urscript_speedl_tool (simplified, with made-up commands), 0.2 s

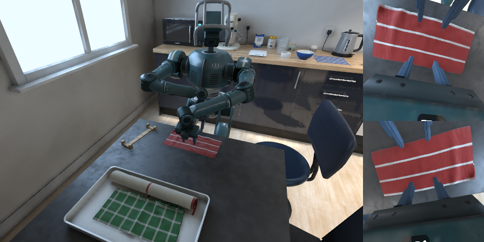R 83 654 926, -13 94 -31, -93 0 38, 48. L 42 649 828, 13 94 31, 93 0 -38, 48. Base. Camera 705, 0 54 84, 100 0 0

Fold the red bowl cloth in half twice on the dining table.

right: speedl(in_tool([-0.030, 0.007, 0.080, 0.00, 0.00, 0.00]), a=5)
right: rq_move(144)
left: speedl(in_tool([-0.031, -0.006, 0.092, 0.00, 0.00, 0.00]), a=5)
left: rq_move(143)
set_base([0.000, 0.000, 0.00])
